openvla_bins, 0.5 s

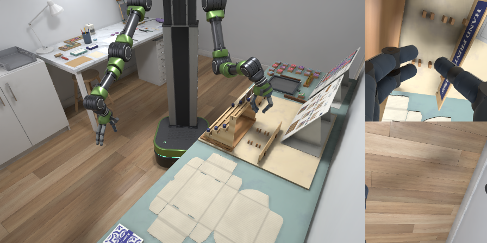R -410 79 1337, -3 89 46, -32 43 -84, 126, tips 0 -75 146, 12 74 147, -12 74 147. L 402 -61 1262, 7 82 56, 89 21 -41, 18, tips 0 18 145, 12 -17 147, -12 -17 147. Base. Camera 914, -3 -79 -61

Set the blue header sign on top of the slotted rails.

128 128 128 128 128 128 255 128 128 128 128 128 128 128 128 128 159 193 109 141 142 145 36 128 128 128 128 128 128 128 128 128 128 128 128
